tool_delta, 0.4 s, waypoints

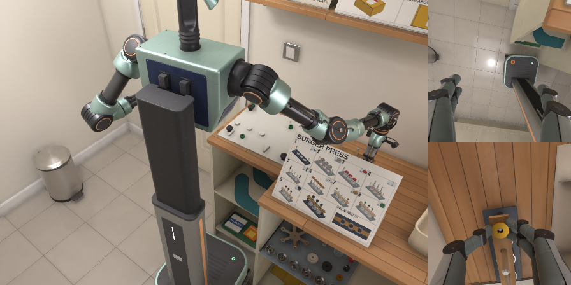R 647 1090 1112, 0 100 0, -69 0 -73, 21, tips 0 -20 146, 12 18 147, -12 18 147. L -251 1077 1339, 0 100 0, 86 0 -51, 126, tips 0 75 145, 12 -74 147, -12 -74 147. Base. Camera 1203, -2 66 75, 100 3 0

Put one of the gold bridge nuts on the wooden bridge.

R499501499500500473502t500498500i500501500m500501500 L500500500500500500500 B500500500
